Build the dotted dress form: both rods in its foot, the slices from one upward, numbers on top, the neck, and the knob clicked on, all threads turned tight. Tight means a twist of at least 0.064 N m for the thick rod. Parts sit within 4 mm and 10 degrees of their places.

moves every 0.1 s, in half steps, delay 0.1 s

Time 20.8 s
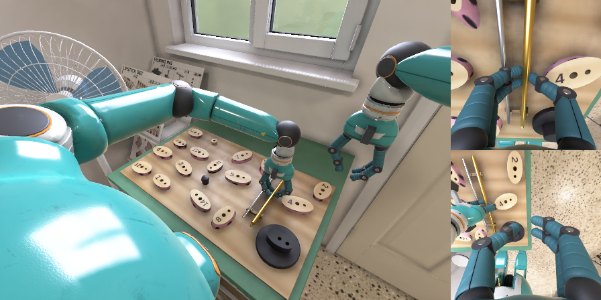C539 R572584336500600499580500440017t500482645i512516647m488516647e579520262 L539632361501600500581500441007t500512645i512488646m488488646e468556375

L500482500500502496500
L498462500501508490500m500508497
L496436500501518476500
R498502500 L488416503502530460500
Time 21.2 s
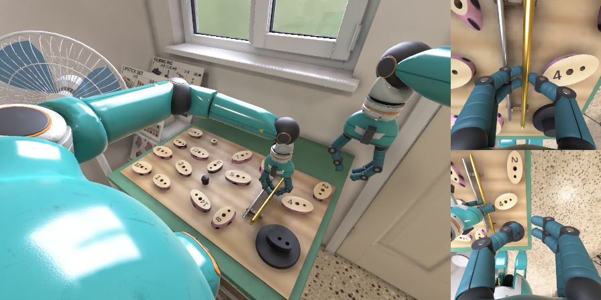C539 R572584336500600499580500440017t500482645i512516647m488516647e579520262 L539628361504600501579497439007t500512645i512487646m488488646e465554377

R490510507 L466418508501540448500
R479522515 L442432509501548440500e338472538
R463542530 L421448514501550436500e307474522
R452554538 L409460517501548438500
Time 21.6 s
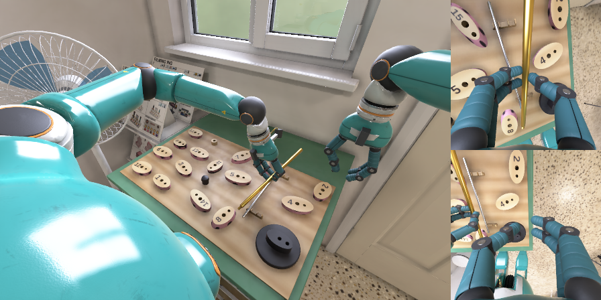C539 R570586337500600499580500440017t500482645i512516647m488516647e579521263 L533611362540592497553474419007t500512645i512487646m488488646e439547385

R454552534 L423472514501538450500
R465536526 L448480511502526464500
R473532519 L462486508501520472500
R475532521 L462488508501520474500
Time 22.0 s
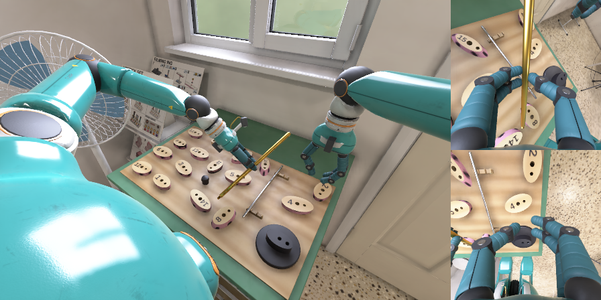C539 R560597344500600499580499440017t500482645i512516647m488516647e574527272 L517604364568571482515464408007t500511645i512487646m488488646e407542383

R471532523e479512525 L464486506501520474500e443510479
R467534524 L472486495502522470500e447534479
R467536524 L479486483502524468500e455546480
R467540524 L483486477502526468500
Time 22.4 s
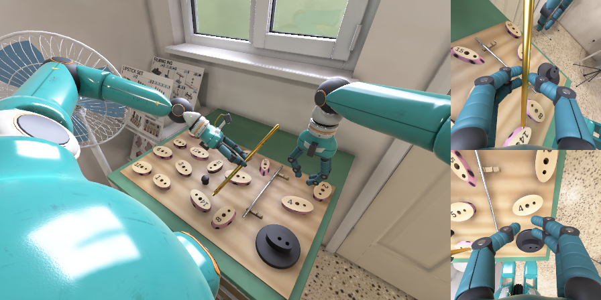C539 R554604349500600499580500440017t500482645i512516647m488516647e570531278 L510600364577557472492464407007t500511645i512487646m488488646e394544379

R461544530 L490482464502530462500
R448556541 L501472438503538448500
R438572547 L508468417503546438500t500492497i500508497e500666458
R438570549 L512466415503548436500e529690440
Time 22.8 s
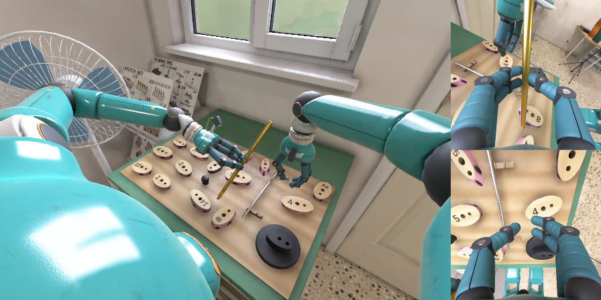C539 R545614356500600499580500441017t500482645i512516647m488516647e562538286 L508596354582533453461473412007t500511645i512487646m488488646e388561374

R446560541 L512470425503540444500e551666435
R463540528 L511478445504528462500e551610449
R479528515 L506490464501518478500e540566468
R490510508 L503494484499510490500
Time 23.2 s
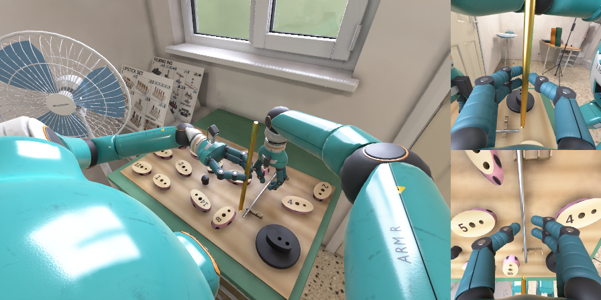C539 R533627365500600499581499441017t500482645i512516647m488516647e548548294 L510589338571504430430497428007t500512645i512488646m488488646e396594362

hold
hold
hold
R502504500
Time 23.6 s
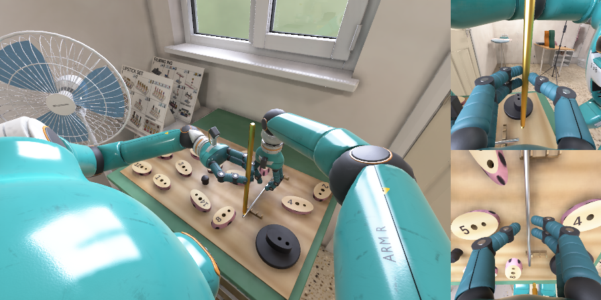C539 R532628366500600500581500441017t500482645i512516647m488516647e546550295 L510588336568500427427500432007t500512645i512488646m488488646e398598360

R502510500500502500500
R502518500
R502522502502502498500
R502520502
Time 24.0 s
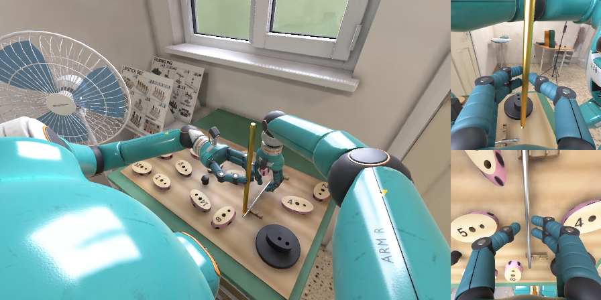C539 R532631366500600500580500440017t500482645i512516647m488516647e546551295 L510588336568501427427500432007t500512645i512488646m488488646e398598360

R502514500
hold
hold
Rt500504500i500496500m500496500
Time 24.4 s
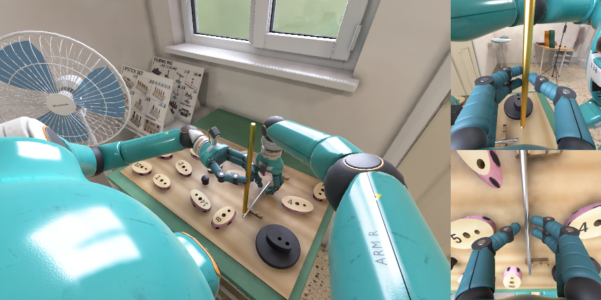C539 R533634366501600501580499440017t500482645i512516647m488516647e545553295 L510588336568501427427500432007t500512645i512488646m488488646e398598360

Rt500505500i500495500m500495500
Rt500505500i500495500m500495500
Rt500505500i500495500m500495500
Rt500505500i500499500m500499500
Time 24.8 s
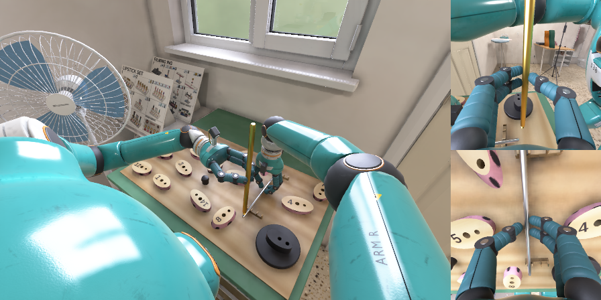C539 R533634366501600501580499440009t500487646i512513647m488513647e545553295 L510588336568501427427500432007t500512645i512488646m488488646e398598360

Rt500505500
Rt500501499i500497499m500497499
Rt500503498i500494498m500493498
Rt500506497i500491497m500491497
Rt500508496i500491496m500491496
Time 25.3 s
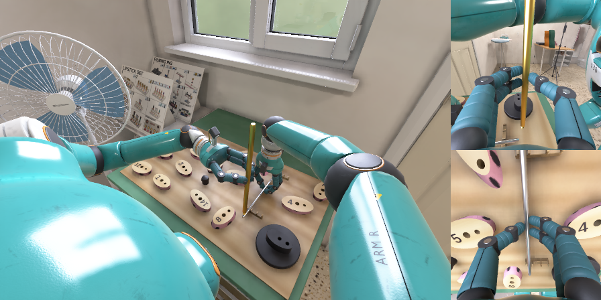C539 R533634366501600501580499440004t500490645i512512647m488512647e545553295 L510588336568501427427500432007t500512645i512488646m488488646e398598360

Ri500492497m500492497
R498500502t500507497
hold
hold
R498486500502498502500
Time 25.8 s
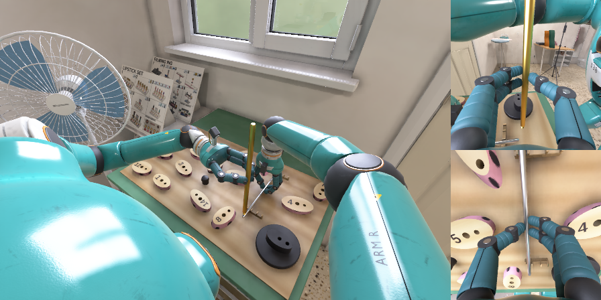C539 R533634366501600501580499440003t500491645i512511647m488511647e545553295 L510588336568501427427500432007t500512645i512488646m488488646e398598360

R498466500506494504500
R500440500518484505500e559448473
R504420494530476508500e588436451
R507414482539468514500e604442427
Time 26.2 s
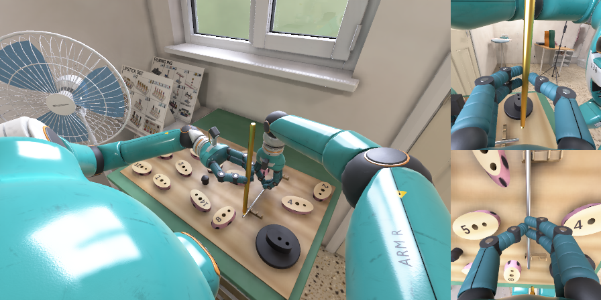C539 R533627366499600507583505445000t500496643i512505645m488505645e552547292 L510588336568500427427500432007t500512645i512488646m488488646e398598360

R507434478535470512500t500503499i500497499m500497499
R505466486518484507500
hold
Rt500503499i500497499m500497499
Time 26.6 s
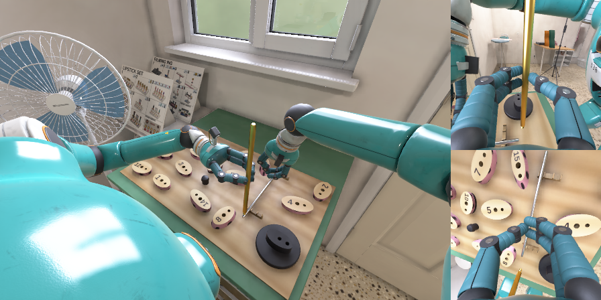C539 R534613363488595528591522464000t500496643i512505645m488505645e569538280 L511588336568501427427500432007t500512645i512488646m488488646e398598360

hold
hold
R500504500498502498500t500501499i500499499m500499499
R498512502494506498500t500494501i500505501m500505501
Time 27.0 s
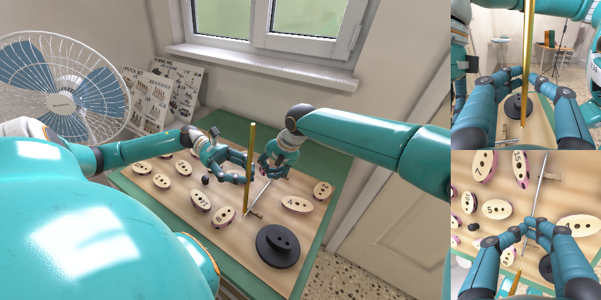C539 R534613363488595528591522464000t500496643i512505645m488505645e569539280 L510588336568501427427500432007t500512645i512488646m488488646e398598360

R498526506486512495500t500488502i500510501m500510501
R498542508476518493500t500488502i500511501m500511501
R497550510472522491500
R497554510469524490500i500504501
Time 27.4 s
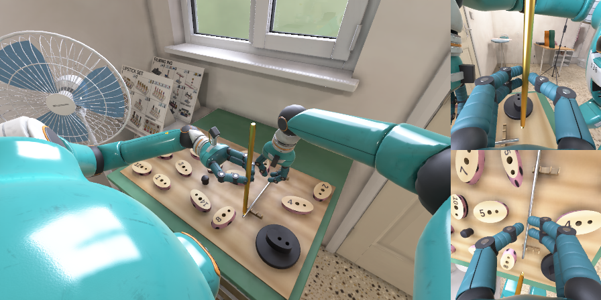C539 R533619364493598518588515454010t500486645i512513646m488513646e562541286 L510588336568501427427500432007t500512645i512488646m488488646e398598360

R498544508476520491500
R498526504486512495500t500499500
R500512502494506496500
hold
